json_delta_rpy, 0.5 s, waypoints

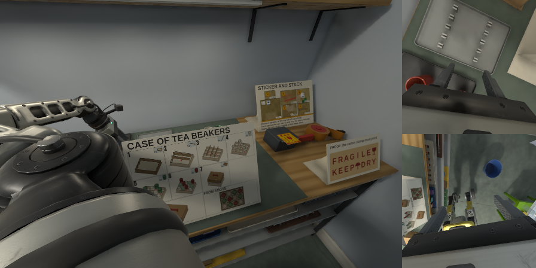R 358 -185 403, 0 0 -100, 0 -100 0, 110. L 137 661 117, 41 -7 -91, -18 -98 0, 66. Base. Head 52 36. Camera 94 69 527, 49 63 -59, 79 -61 0

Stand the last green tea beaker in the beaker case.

{"right": {"position": {"x": 0.3, "y": -0.1, "z": -0.1}}, "left": {"position": {"x": -167.2, "y": 45.8, "z": -14.5}, "rotation": {"roll": -0.1, "pitch": 0.4, "yaw": -12.1}}, "base": {"forward": -0.1, "left": 0.0, "turn_left": 0.0}}
